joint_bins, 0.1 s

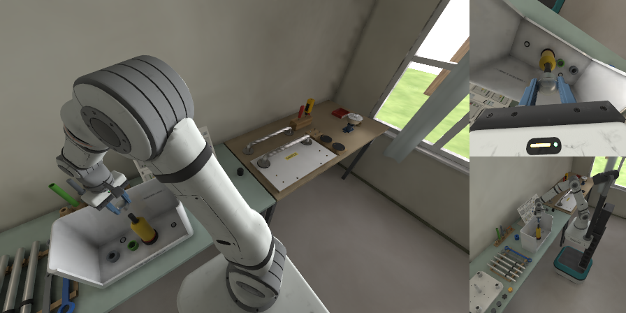R joints -35 21 109 0 50 1, 455 281 308, -1 0 -100, -57 82 0, 37. Torso joints 534. Base. Head -32 45. Camera -7 107 848, 60 -37 -71, -53 -85 0

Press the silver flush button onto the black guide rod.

128 128 128 128 128 128 0 128 128 128 128 128 128
